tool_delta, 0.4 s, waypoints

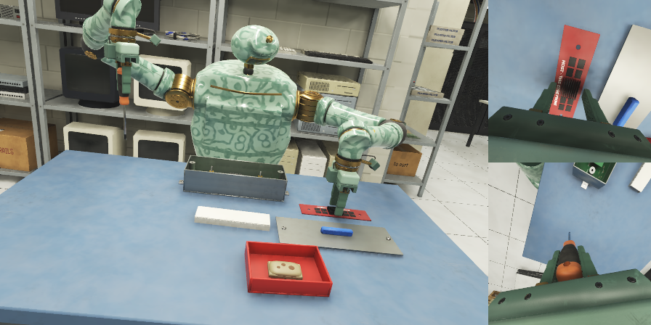R -313 188 947, 0 100 -1, 60 -1 -80, 31. L 317 439 858, 0 100 0, -1 0 -100, 50. Base. Camera 463, 4 36 93, 99 -12 0

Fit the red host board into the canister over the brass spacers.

R500500500500500500469 L500499508500499499500 B500500500
